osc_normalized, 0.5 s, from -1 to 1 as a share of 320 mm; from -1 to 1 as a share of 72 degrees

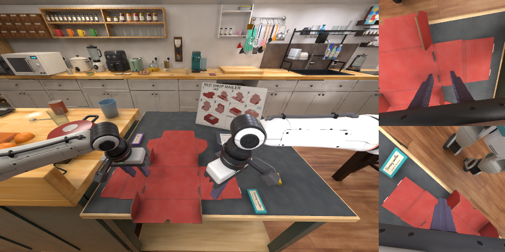R 375 -86 97, -1 15 -99, -56 82 12, 0. L 482 205 57, 25 -5 -97, 2 100 -5, 45. Base. Head 0 34. Camera 159 0 518, 82 0 -57, 0 -100 0

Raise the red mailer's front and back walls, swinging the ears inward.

[0.014, 0.092, -0.005, -0.084, -0.041, 0.515, 0.02, 0.040, -0.158, -0.101, 0.033, -0.062, 0.001, -0.99, 0.000, 0.000, 0.000, 0.000, 0.000]
